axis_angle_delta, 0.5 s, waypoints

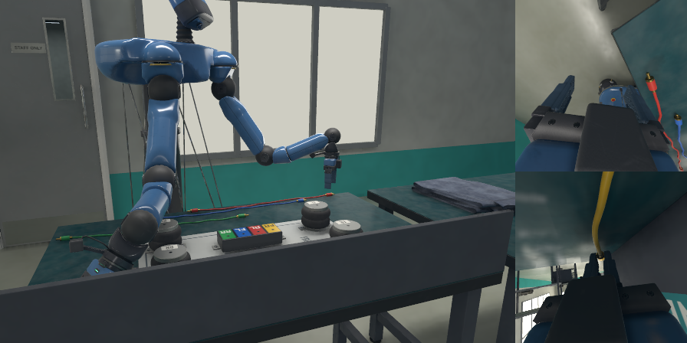R 319 -860 37, -24 -66 -71, 91 -40 6, 13. L 557 354 33, 0 0 -100, 0 -100 0, 94. Base. Camera 901 -1280 499, -39 89 -24, 92 40 -1

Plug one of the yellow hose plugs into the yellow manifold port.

right position: 4.8 8.0 5.5; rotation: 0.48 -0.85 -0.24 19.8; gripper: 0.0
left position: 0.0 0.0 0.0
base: 0.0 0.0 0.0
